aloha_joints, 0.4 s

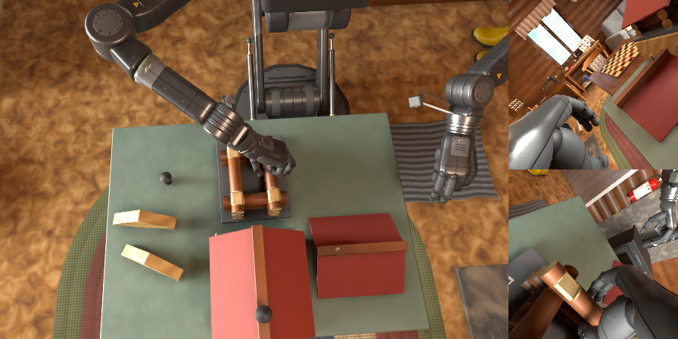R joints 93 54 -101 106 103 -40 -56, 483 -148 858, 32 2 -95, -4 100 1, 40, tips 14 19 124, 23 74 125, 7 74 126, -10 42 59, -22 41 53. L joints 94 59 -96 112 37 -48 59, 575 219 933, 35 0 -94, -90 26 -33, 42, tips 14 -18 124, 24 -75 125, 6 -75 126, -10 -40 66, -21 -39 60. Torso joints 244. Base. Camera 854 -219 1850, -36 3 -93, 7 100 0
[1.639, 1.025, -1.676, 1.958, 0.650, -0.834, 1.030, 0.44, 0.014, -0.018, 0.124, 0.024, -0.075, 0.125, 0.006, -0.075, 0.126, -0.010, -0.040, 0.066, -0.021, -0.039, 0.060, 1.620, 0.947, -1.761, 1.849, 1.801, -0.697, -0.980, 0.42, 0.014, 0.019, 0.124, 0.023, 0.074, 0.125, 0.007, 0.074, 0.126, -0.010, 0.042, 0.059, -0.022, 0.041, 0.053, 0.244, 0.000, 0.000, 0.000]

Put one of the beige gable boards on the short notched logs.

[1.640, 1.025, -1.676, 1.959, 0.649, -0.834, 1.031, 0.44, 0.014, -0.017, 0.124, 0.024, -0.075, 0.125, 0.006, -0.075, 0.126, -0.010, -0.040, 0.066, -0.021, -0.039, 0.059, 1.654, 0.962, -1.739, 1.872, 1.814, -0.737, -0.958, 0.44, 0.015, 0.018, 0.124, 0.024, 0.075, 0.125, 0.007, 0.075, 0.126, -0.010, 0.041, 0.064, -0.022, 0.040, 0.057, 0.245, 0.000, 0.000, 0.000]
